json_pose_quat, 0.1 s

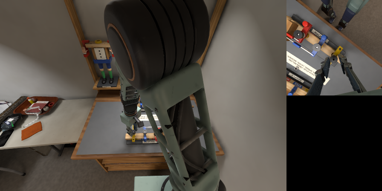R 342 187 982, -1 0 -100, -79 61 1, 33. Base. Camera 3 133 1587, 73 -2 -68, -2 -100 0
{"arm": {"position": [0.342, 0.187, 0.982], "rotation": [0.003, 0.439, -0.898, -0.002], "gripper": 0.033}, "base": [0.000, 0.000, 0.000]}

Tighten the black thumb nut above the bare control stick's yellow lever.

{"arm": {"position": [0.342, 0.187, 0.990], "rotation": [0.004, 0.613, -0.790, -0.002]}}
